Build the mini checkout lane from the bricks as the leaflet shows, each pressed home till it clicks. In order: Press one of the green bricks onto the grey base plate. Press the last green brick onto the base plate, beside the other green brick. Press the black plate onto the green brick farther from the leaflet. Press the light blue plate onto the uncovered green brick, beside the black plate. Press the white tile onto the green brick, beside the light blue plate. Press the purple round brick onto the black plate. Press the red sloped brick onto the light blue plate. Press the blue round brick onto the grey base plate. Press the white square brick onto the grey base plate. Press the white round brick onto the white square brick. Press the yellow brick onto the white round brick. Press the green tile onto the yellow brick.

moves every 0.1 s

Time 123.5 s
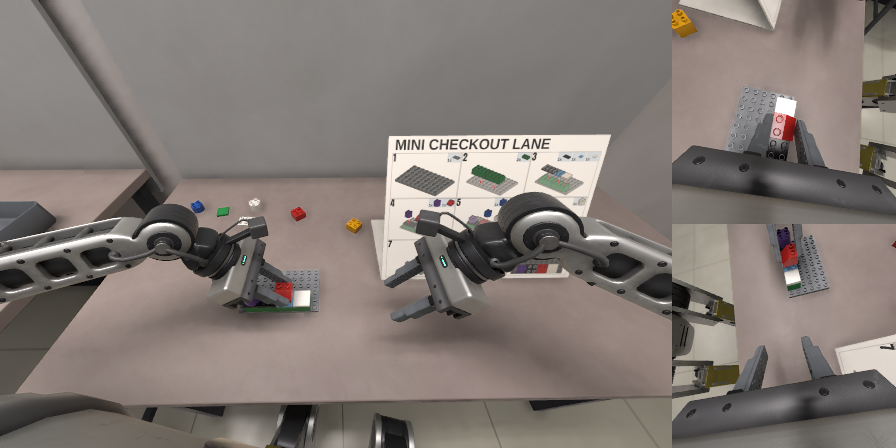C546 R526589291441581498498500600048e619555254 L480600300559581501502500400030e383552267

hold
hold
L500503500
L500505500
L500505500
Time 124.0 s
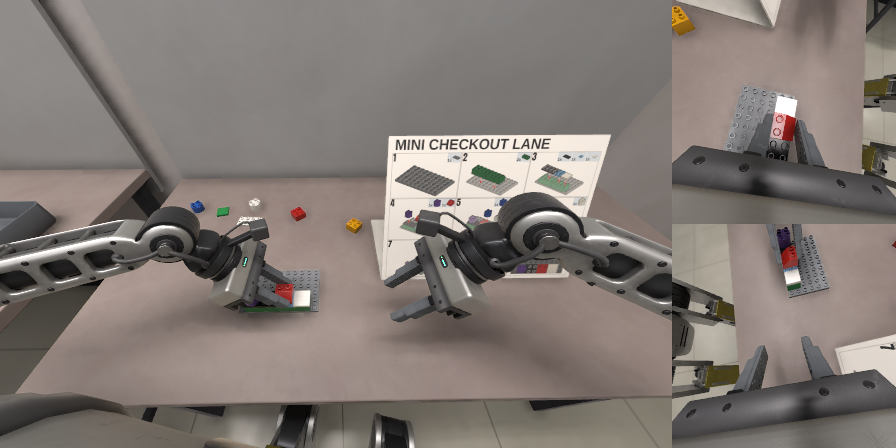C546 R526589291441581498498500600048e619555254 L480602300559581501502500400030e383552267

L500503500
L500505500
L499507499
L498510498499500501500
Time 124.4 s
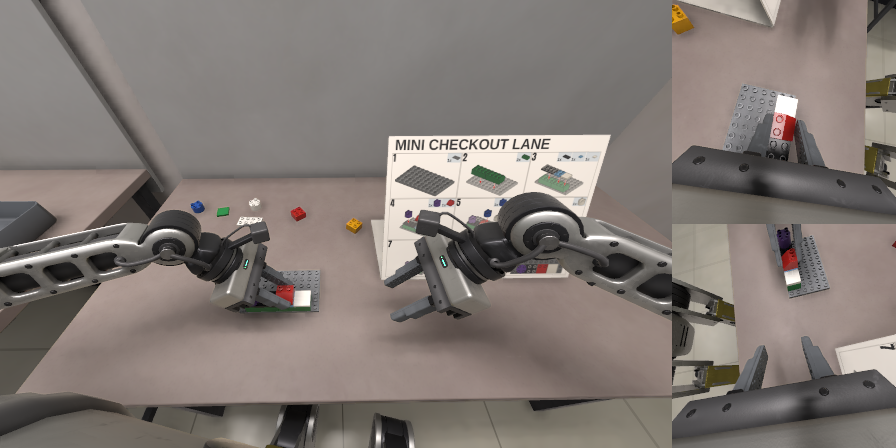C546 R526589291441581499498500600048e619555254 L480603300559581502502501400030e383553266

L498512498498500503500
L498510498
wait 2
L499505499499500501500
L500501500500500500517
